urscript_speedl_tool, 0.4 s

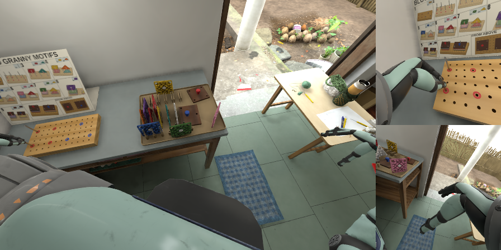R 450 442 178, -42 91 0, 0 0 100, 81, tips 13 -10 103, 18 89 104, 3 90 105. L -722 537 261, 30 89 34, 74 1 -67, 0, tips 13 -32 104, 13 -47 105, 5 -37 57. Base. Head 20 54. Camera 618, -2 85 52, 100 3 0

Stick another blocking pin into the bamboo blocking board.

speedl(in_tool([0.001, 0.001, 0.000, 0.00, 0.00, 0.00]), a=5) # right
rq_move(0) # right
set_thumb([0.000, 0.000, 0.000]) # right
set_index([0.000, 0.000, 0.000]) # right
set_middle([0.000, 0.000, 0.000]) # right
speedl(in_tool([-0.001, -0.001, 0.001, 0.00, 0.00, 0.00]), a=5) # left
rq_move(255) # left
set_thumb([-0.001, 0.013, 0.003]) # left
set_index([-0.003, -0.012, 0.003]) # left
set_middle([0.000, 0.000, 0.000]) # left
set_base([0.000, 0.000, 0.000])
set_head([0.00, 0.00])
